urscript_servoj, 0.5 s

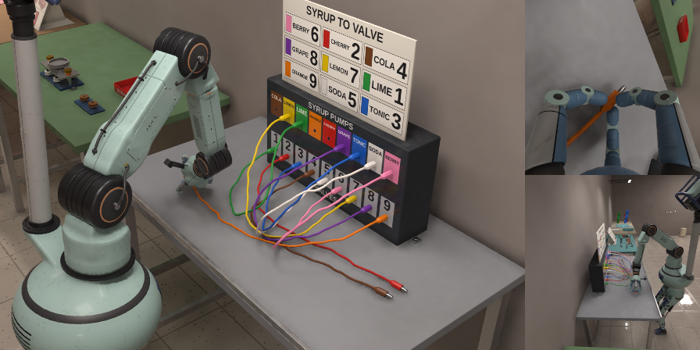R joints -16 40 123 -75 -44 72, 393 304 32, 11 76 -65, 90 21 39, 14, tips 0 -16 132, 12 7 131, -13 8 132. Torso joints 305. Base. Camera -477 -1204 1101, 52 68 -52, 79 -61 0
servoj([-0.2861, 0.7063, 2.1509, -1.3089, -0.7764, 1.2633])
rq_move(229)
set_thumb([0.000, -0.016, 0.132])
set_index([0.012, 0.007, 0.131])
set_middle([-0.013, 0.008, 0.132])
set_torso([0.305])
set_base([0.000, 0.000, 0.0000])

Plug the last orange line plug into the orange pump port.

servoj([-0.2593, 0.6420, 2.3187, -0.9911, -1.0023, 1.0822])
rq_move(254)
set_thumb([0.000, -0.009, 0.128])
set_index([0.009, 0.005, 0.129])
set_middle([-0.005, 0.001, 0.126])
set_base([0.000, 0.000, -0.0001])
